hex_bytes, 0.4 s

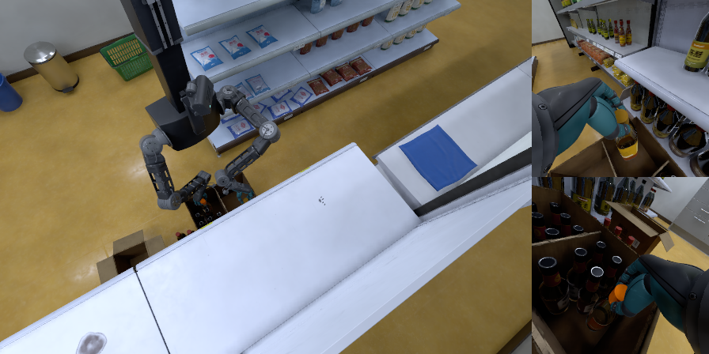R -372 1855 617, 13 99 -10, -62 0 -78, 29, tips 15 24 124, 21 67 126, 3 68 126, -12 62 122. L -54 1502 508, 12 89 -44, -97 0 -26, 25, tips 16 -25 124, 22 -65 125, 4 -66 125, -12 -60 122. Base. Camera 2114, 4 91 40, 100 -4 0

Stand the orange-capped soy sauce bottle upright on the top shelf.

812802798800800800DB880B80C7F9800800800800800800800800800800800800800800800E40800800800800800800800800800800800800800800800
